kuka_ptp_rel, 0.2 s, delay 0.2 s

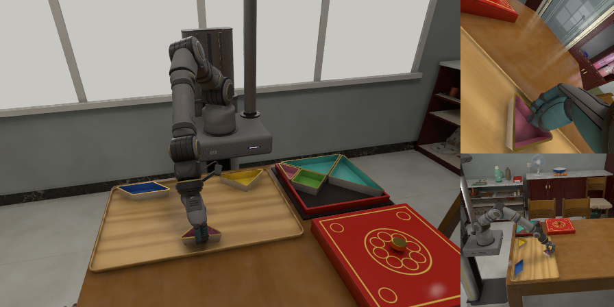R joints 35 45 22 89 -8 16 -16, 589 -134 819, -5 0 -100, 100 0 -5, 0, tips 13 32 104, 20 44 105, 5 43 105. Torso joints 503. Base. Camera 1102 -145 1324, -87 15 -48, 19 98 -4

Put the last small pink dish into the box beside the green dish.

PTP_REL {A1 0.32, A2 -2.09, A3 0.53, A4 0.20, A5 0.41, A6 1.84, A7 0.18}
